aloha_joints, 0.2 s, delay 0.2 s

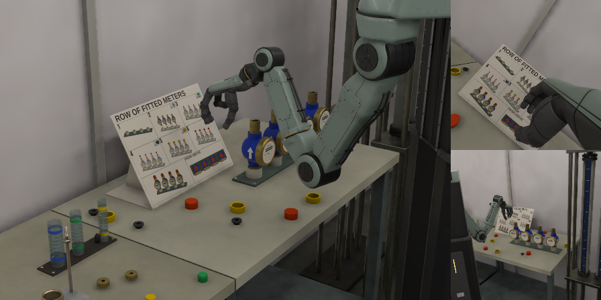R joints 62 23 124 17 -103 -12, 407 -446 223, 13 -9 -99, 76 -63 16, 40, tips 20 26 148, 31 86 150, 8 86 150, -13 48 79. Torso joints 650. Base. Camera 752 1593 941, -17 -92 -37, -98 18 0
[1.086, 0.397, 2.170, 0.297, -1.796, -0.203, 0.35, 0.020, 0.026, 0.148, 0.031, 0.086, 0.150, 0.008, 0.086, 0.150, -0.013, 0.048, 0.079, 0.650, 0.000, 0.000, 0.000]

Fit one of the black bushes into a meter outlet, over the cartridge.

[0.891, 0.431, 2.050, 0.241, -1.768, -0.190, 0.36, 0.020, 0.026, 0.149, 0.031, 0.086, 0.150, 0.008, 0.086, 0.150, -0.013, 0.048, 0.080, 0.650, 0.000, 0.000, 0.000]
